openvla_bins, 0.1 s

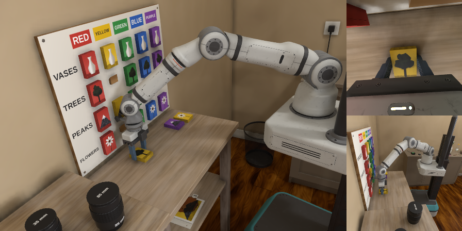R -142 155 1134, 9 88 47, 52 -45 73, 55. Camera 1436, -9 -88 -47

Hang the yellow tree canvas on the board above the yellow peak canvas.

127 117 122 133 123 136 126
